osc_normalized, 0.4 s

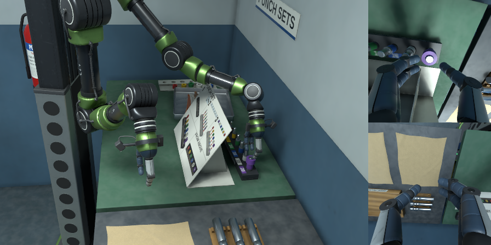R 307 -479 1098, 0 0 -100, -37 93 0, 34, tips 0 -26 146, 12 25 147, -12 25 147. L 662 -88 939, 0 0 -100, 29 -96 0, 39, tips 0 29 145, 12 -27 146, -12 -28 147. Base. Camera 453 -1310 1798, -5 85 -52, 100 8 4

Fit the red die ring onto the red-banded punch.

[0.000, 0.000, 0.000, 0.000, 0.000, 0.000, 0.46, 0.000, 0.000, 0.000, 0.000, 0.000, 0.000, 0.000, 0.000, 0.000, -0.020, 0.100, 0.030, 0.000, 0.000, 0.000, 0.50, 0.000, -0.026, 0.000, 0.000, 0.026, 0.000, 0.000, 0.032, 0.000, 0.000, 0.000, 0.000]
